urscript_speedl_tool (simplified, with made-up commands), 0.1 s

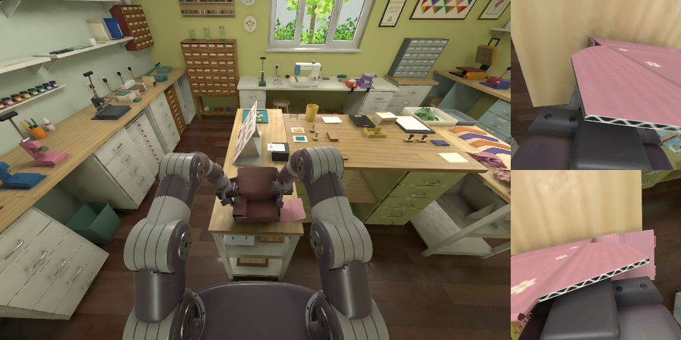R 123 697 533, 1 95 31, 100 0 -3, 0. L -95 700 490, 31 95 2, 95 -31 -3, 31. Base. Camera 769, 0 70 72, 100 0 0

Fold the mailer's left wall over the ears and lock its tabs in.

right: speedl(in_tool([0.000, 0.000, 0.000, 0.00, 0.00, 0.00]), a=5)
right: rq_move(255)
left: speedl(in_tool([-0.002, -0.014, 0.029, 0.41, -0.14, -0.04]), a=5)
left: rq_move(184)
set_base([0.000, 0.000, 0.00])
